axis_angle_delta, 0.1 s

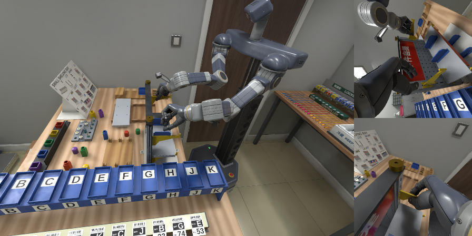R 604 -56 1082, 40 -17 -90, -29 -95 5, 0, tips 15 40 124, 20 53 126, 7 53 125, -10 40 61, -19 36 58. L 685 245 1138, 63 -17 -75, 18 98 -7, 16, tips 15 -31 124, 24 -62 125, 7 -63 125, -10 -40 65, -21 -39 60. Base. Camera 928 742 1610, -41 -68 -61, -89 44 10

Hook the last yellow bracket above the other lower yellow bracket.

right position: 0.3 -0.1 -0.1; thumb: 0.4 2.6 -1.2; index: -0.1 -1.5 -0.7; middle: -0.2 -1.2 -0.6; ring: 0.0 0.0 0.0; little: 0.0 0.0 0.0
left position: 0.0 0.0 0.0; gripper: 1.6; thumb: 0.0 0.0 0.0; index: 0.0 0.0 0.0; middle: 0.0 0.0 0.0; ring: 0.0 0.0 0.0; little: 0.0 0.0 0.0
base: 0.0 0.0 0.0
